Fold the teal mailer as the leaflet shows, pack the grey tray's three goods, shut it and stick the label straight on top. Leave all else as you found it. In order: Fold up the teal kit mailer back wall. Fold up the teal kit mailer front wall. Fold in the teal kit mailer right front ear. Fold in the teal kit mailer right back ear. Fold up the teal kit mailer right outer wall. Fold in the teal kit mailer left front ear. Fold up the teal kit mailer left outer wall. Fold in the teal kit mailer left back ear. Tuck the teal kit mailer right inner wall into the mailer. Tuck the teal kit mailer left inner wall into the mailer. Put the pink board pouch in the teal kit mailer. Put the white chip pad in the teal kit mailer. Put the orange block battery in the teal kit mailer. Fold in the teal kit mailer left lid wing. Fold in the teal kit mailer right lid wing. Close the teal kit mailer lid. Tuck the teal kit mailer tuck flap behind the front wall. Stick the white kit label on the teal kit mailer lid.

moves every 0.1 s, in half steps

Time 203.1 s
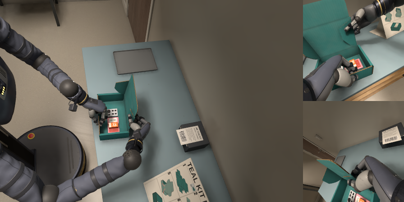C560 R510715352455530584589523539003t516528624i518545624m507546625r488552620l472549609e440712267 L471740353508592460402500482000t516461624i526449626m507448625r490457556l478458551e392726424

Lt500501500i500498500m500499500
Rt498528490r500499500 Lt500503500i500496500m501498500
Rt498530489 Lt500503499i500498499m500497499
Lt500507500i501490499m500491500r500501502l500501501
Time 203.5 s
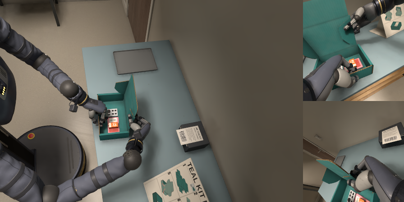C560 R510715352455530584589524539002t517528624i522544624m505545625r488551620l472549609e440712267 L471741352507592461402500482002t516464624i526447626m508446625r490457556l478458551e392726424

Rt498532487m500490494r500498500 Lt499515500i500479498m500484500r500504503l501503503
Lt499521501i498472497m499481501r500502506l500501504
Rt498534486i497488494r501498499 Lt499524500i499475499m499479500r500501504l500501503
Lt500515500i498485500m499483500r500500503l501500506
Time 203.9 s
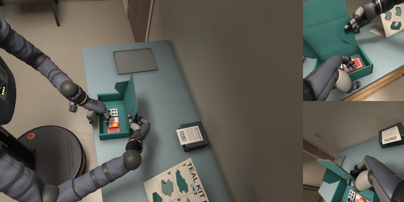C560 R510715352455530584589524539002t516528624i522545624m504545625r488549620l472549609e440712267 L470742352507592461402500482048t515485625i525420625m507424625r490460561l478460554e392726424

Lr500500502l501501506
Lr500500502l501500506
Rt498533486i499486493m501489493 Lt500501500r500500502l500500504
Lr500500502l500500503
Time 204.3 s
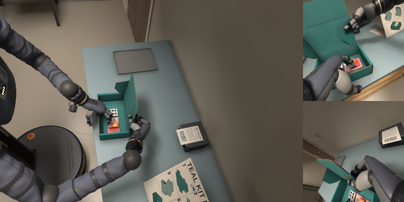C560 R510715352455530584589523539002t516528624i520545624m505545625r489548620l472549609e440712267 L470741352507592461402500482064t515493625i524414625m507414625r490460564l479461561e392726424

Li500500501r500500502
hold
Ll500500501
hold
L502492500l500499500
Rt497533486i499487493 L500470500
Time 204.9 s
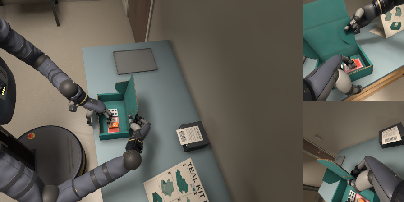C560 R510715352455530584589523539002t516528624i520545624m505545625r489548620l472549609e440712267 L470740352507592461402500482064t515493625i524413626m507414625r490460566l479461562e393726424

L500452500l500500499
L500448500l500500499
L510440502502500500500l500500499
L525422506507500504500l500500499e570470491
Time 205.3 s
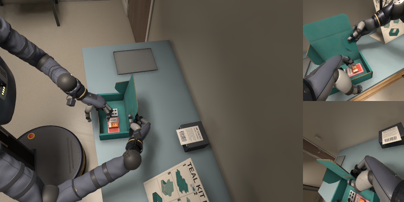C560 R510715352455530584589523539002t516529624i521545624m505546625r489548620l472549609e440712267 L471727353507592462402500482064t515493625i524414626m507414625r490460566l479461560e398725422

Rt496533486i498487494 L538410512511500505500e603442508
L542406513511502505500e617418526
L542408513511502505500e616402532
Ri498489494 L542408513513500505500e606390531
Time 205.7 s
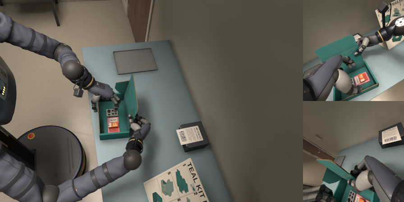C560 R510715352455530584589524539002t516528624i522545624m505546625r489548620l472549609e440712267 L480707356503595470402498483064t515493625i524414626m507414625r490460566l479461560e421709426

L540406512513500505500e592380528
L540406512512502503500e576374526
Rt496532486i499487493m501488492 L548412512510502502500e562372524
L561424511509500504500e549372519
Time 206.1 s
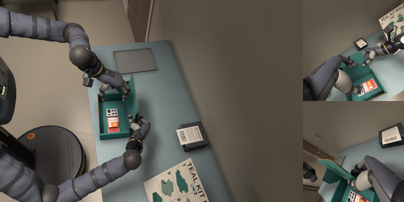C560 R510715352455530584589523539002t515529624i520546624m504546625r489548620l472549609e440712267 L489687359501598479401497483064t515493625i524414626m507414625r490460566l479461560e439682431

L578444512e531392514
Ri498488495 L592470511e518432501
L600492511498500500500e512468485
L603504510496500499500e511486474
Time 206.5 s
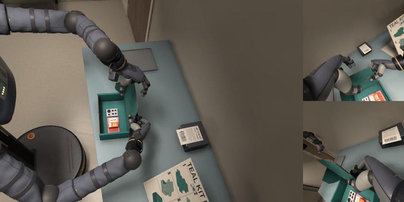C560 R510715352455530584589523539002t515529624i522545624m504546625r489548620l472549609e440712267 L509681361499598479402495483064t515493625i524414626m507414625r490460566l479461560e444665431

Rt495532486i497490495m502487492 L598514502496500499500e514488460
L589530492498500501500
Ri496492496 L565540488497500503500
Rt495533486i495494497 L530548489
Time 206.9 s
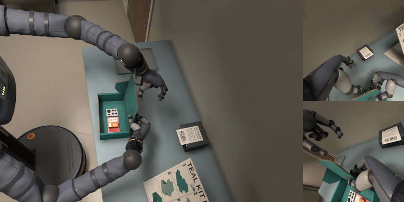C560 R510715352455530584589523539003t515529624i521546624m504546625r489548620l472549609e440712267 L525687359496597477402492483064t515493625i524413626m507414625r490460566l479461560e447662421

Ri497491495 L506542493
Ri499486493 L499526498
Ri498488495 L500510500
Ri496491496
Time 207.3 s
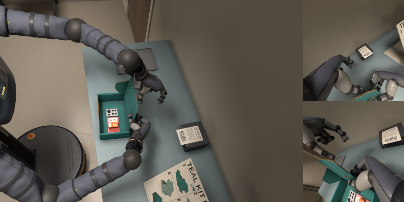C560 R510715352455530584589523539002t514529624i521546624m504546625r489548620l472549609e440712267 L525692359497597477402493483064t515493625i524414626m507414625r490460566l479461560e446666420

Ri497489495
Ri499487494 L502502500
hold
Ri497490496
Ri499488494
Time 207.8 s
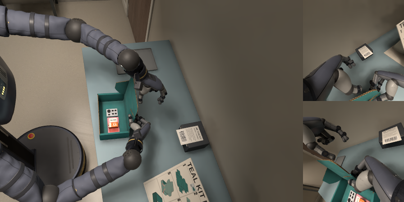C560 R510715352455530584589523539002t514529624i519546624m504546625r489548620l472549609e440712267 L525692359497597477402493483064t515493625i524414626m507414625r490460566l479461560e446666421

L504502501
hold
L502502499
hold
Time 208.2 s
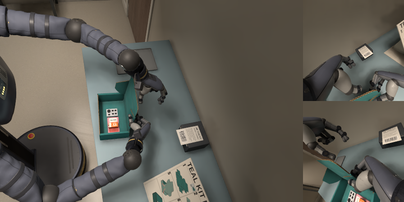C560 R510715352455530584589523539002t514529624i521546624m504546625r489548620l472549609e440712267 L525692359497597477402493483064t515493625i524414626m507414625r490460566l479461560e446666420

hold
L484498496
L469494494500502500500
L465494493
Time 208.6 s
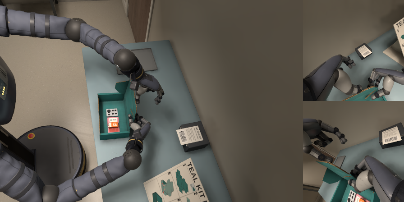C560 R510715352455530584589523539003t514529624i521545624m504546625r489548620l472549609e440712267 L521691358497597477402494484062t515491625i524414626m507414625r490460566l479461560e446667422

L467498494
Rt495533486i499490495 L470502495500500498500
L472506495501500496500t500504499
L472512495501500496500t500505499e494510517
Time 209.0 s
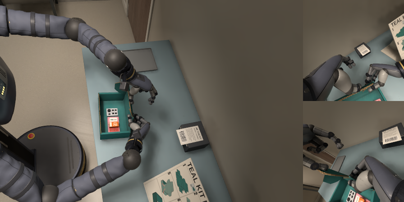C560 R509715352455531584589523539003t513527624i518544623m504546625r489548620l472549609e439712267 L514691357500597477401496483059t515488624i524414626m507414625r490460566l479461560e445669425

Ri501489495 L474520496501500496500t500507499
L479526495501502494500t499509500
L483528496501502494500t499510500
Ri500492496 L486530497503500495500t498510500
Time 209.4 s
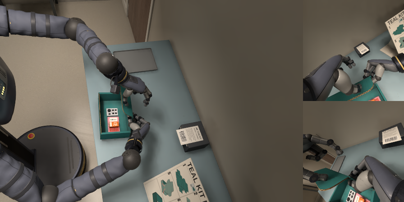C560 R509715352455531584589523539003t513527624i520543623m504546625r489548620l472549609e439712266 L510694356504597478401501484061t516490624i524414626m507414625r490460566l479461560e443672429

Ri500493497 L488532497503500495500t498510500
L492534498501500494500
L496534499501500494500t498508500
Ri498500500 L500532500501500494500t498507500
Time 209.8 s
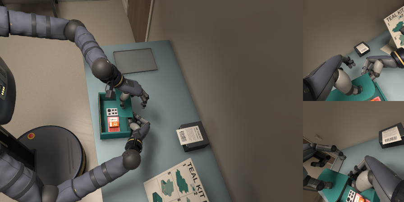C560 R509715352455531584589523539003t513527624i523542623m504546625r489548620l472549609e439712267 L508700356508597479401505484066t515494624i524414626m507414625r490460566l479461560e441676430

Rt497535485i497501500 L502530500501500496500
Ri497499499m502486491 L504522501t498504500
Rt498534486i498494497 L504512501500500498500t498502500
Ri499492497 Lt498500500
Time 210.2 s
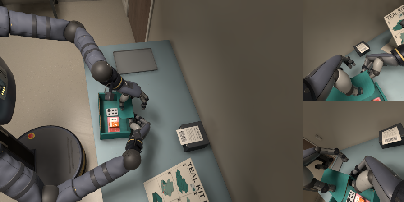C560 R510715352455530584589523539003t513528624i520544623m504546625r489548620l472549609e440712267 L508702356510597479402507483070t515498624i524414626m507414625r490460566l479461560e440678430

Lt499498500
Lt499497500
Ri498494497 Lt499496500
Lt499496500
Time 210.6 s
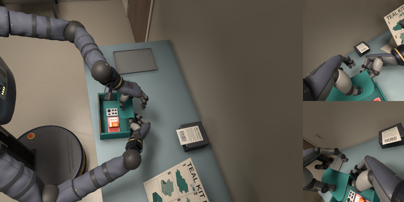C560 R510715352455530584589523539003t513528624i521545624m504547625r489548620l472549609e440712267 L508702356510597479402507484067t515496624i524414626m507414625r490460566l479461560e440678430

R494512499499498496500 L496510499t499496500
R484510498501498482500i499491495 L478514496500496500500t499496500
R474508496504498470500 L466518495500492500500t499496500
R470510495505500466500i500489495 L466520495e495508505
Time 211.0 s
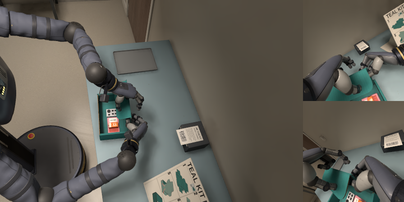C560 R506714351460535585591508540002t513529624i518546624m504546625r489548620l472549609e436714265 L502704355511597479402507480063t514491624i524414626m507414625r490460566l479461560e439680431

R472510495505500466500i501487494 L470522496503494497500e492512506
R474512496505498466500 L472522497502494492500e491518504
R474512496505498466500t497532486i499489495 L470522496502494490500t500501500e489522503
R472514495505500466500i499490496 L472522497503494486500e491516502
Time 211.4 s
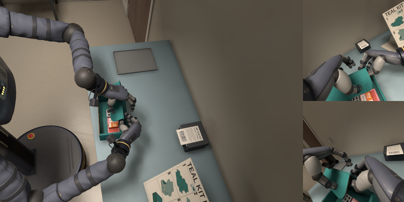C560 R501714350470541586590483539002t514529624i522546624m504546625r489548620l472549609e427718264 L496707354517597481404513476063t514492624i524414626m507414625r490460566l479461560e437683432

R472514495505500466500 L472526497503492486500e490520499
R472516495505500466500i497492496 L474526497503494486500
R474516496505500466500i495494497 L476528496505494487500t501500500
R474518496505498466500 L478530496505494487500t501499500
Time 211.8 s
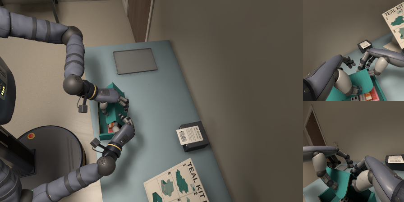C560 R495716349481543588583460538002t514530624i521548625m504547625r489548620l472549609e416723264 L490712354528595485407523472065t515493624i524414626m507414625r490460566l479461560e435687432

R476522496505498466500i497490495m502485490 L480532497505494487500
R478524496505500464500t497530487i499487494 L482532497505496487500
R480526497505500466500i500486494 L484532496505498487500
R480528497505500466500i501485493 L486534497503500486500t500497500
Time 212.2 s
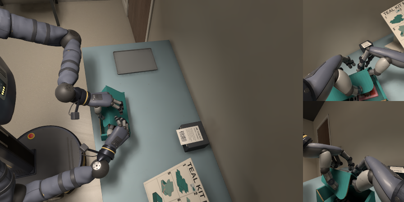C560 R490719349492543590570438536002t512530623i519547624m504548625r489548620l472549609e407727269 L485718353537592489410532471067t515495624i524414626m507414625r490460566l479461560e433692431

R480526497504498468500 L488532499503500488500e492512500
R482526497504498470500 L492530500504500493500
R484524498503500472500i499488494m502483489 L496528501t499494501
R486524498504500476500 L496526501500500498500t499493501
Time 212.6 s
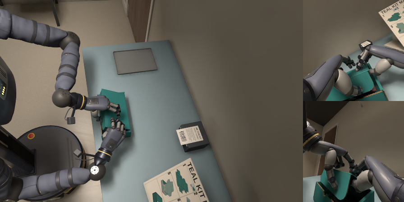C560 R487723348502540591554423533002t512530623i522547624m504547625r489548620l472549609e401729276 L483724353541591490411537472067t516496624i524414626m507414625r490460566l479461560e431695431

R488522499504498478500t499531487i499489495 L496524501
R488522499502498478500e491502510 L496526501t499492500
R490520499501500482500i496492497e494500499 L498520501t499492500
R494512499501500490500e497500495 L502510500t499492500
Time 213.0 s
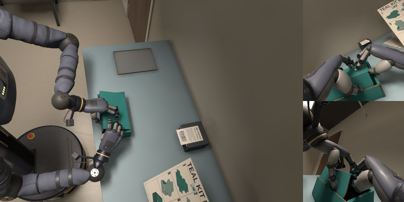C560 R485726348507537592543415531003t512530624i523547625m504548625r488549620l472549609e398730279 L481728352541591490411537472065t515494625i524414626m507414625r490460566l479461560e429697431

Lt499492500
Rt500530487i497487494m502482488
hold
Rt500517495i499492497m501489494 L497496512501502504500t500492500
Rt500502500i500499500m500499500 L478484529502512517500
